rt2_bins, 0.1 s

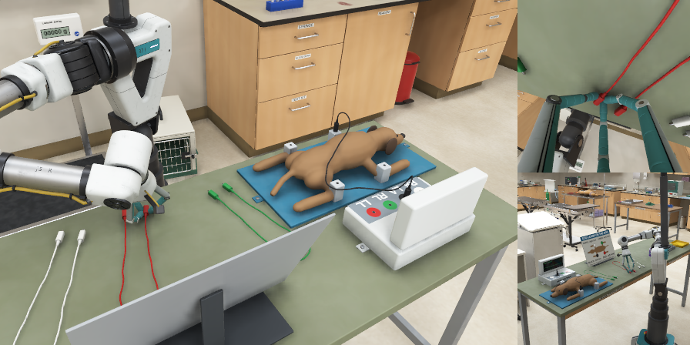R 307 -258 11, -36 30 -88, -64 -77 -1, 7, tips 0 -18 199, 2 4 199, -7 3 199. Base. Camera 987 -772 728, -45 67 -59, 82 57 3

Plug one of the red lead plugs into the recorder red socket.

0 128 128 128 128 128 128 205 128 129 127 126 127 126 130 126 126 128 128 128
